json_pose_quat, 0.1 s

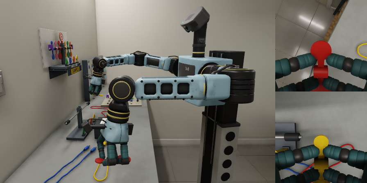R 608 -289 147, 20 -5 -98, -26 -97 0, 3, tips 19 -9 109, 19 10 109, -19 10 109, -19 -10 109. L 543 461 143, 20 5 -98, 26 -97 1, 11, tips 19 14 108, 19 -14 109, -19 -10 109, -19 10 109. Base. Camera 549 932 470, -18 -95 -24, -98 18 0
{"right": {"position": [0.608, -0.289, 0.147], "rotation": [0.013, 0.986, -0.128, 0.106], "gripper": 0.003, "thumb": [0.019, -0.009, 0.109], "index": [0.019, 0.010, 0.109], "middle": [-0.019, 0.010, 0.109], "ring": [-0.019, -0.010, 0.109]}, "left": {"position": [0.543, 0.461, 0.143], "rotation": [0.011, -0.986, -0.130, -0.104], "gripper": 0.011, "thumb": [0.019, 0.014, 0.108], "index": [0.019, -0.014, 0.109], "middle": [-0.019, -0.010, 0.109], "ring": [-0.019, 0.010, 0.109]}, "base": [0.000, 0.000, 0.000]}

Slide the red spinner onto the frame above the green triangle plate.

{"right": {"position": [0.610, -0.291, 0.144], "gripper": 0.000, "thumb": [0.019, -0.005, 0.106], "index": [0.019, 0.003, 0.105], "middle": [-0.019, 0.006, 0.106], "ring": [-0.019, -0.005, 0.106]}, "left": {"position": [0.543, 0.459, 0.144], "gripper": 0.000, "thumb": [0.019, 0.010, 0.107], "index": [0.019, -0.009, 0.106], "middle": [-0.019, -0.004, 0.104], "ring": [-0.019, 0.003, 0.104]}}
